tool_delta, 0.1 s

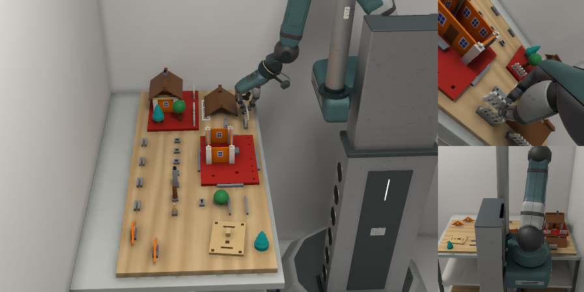R 85 1022 1601, -1 99 14, -100 0 -4, 0, tips 15 39 125, 16 56 126, 6 44 69. Base. Camera 1118, 0 59 81, 100 1 0

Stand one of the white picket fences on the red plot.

R487500500496499504501t501504499i501496499m500500501 B500500500
